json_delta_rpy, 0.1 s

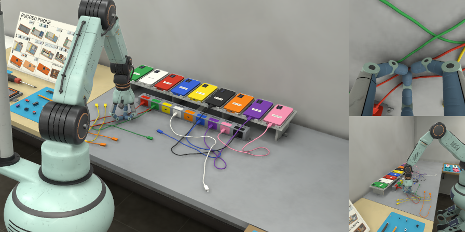R 445 130 -1, 0 0 -100, 2 100 0, 5, tips 0 -7 133, 14 8 131, -7 5 133. Base. Camera -874 -842 1019, 74 41 -53, 48 -87 0

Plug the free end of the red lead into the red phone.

{"arm": {"grip": 0.00}}
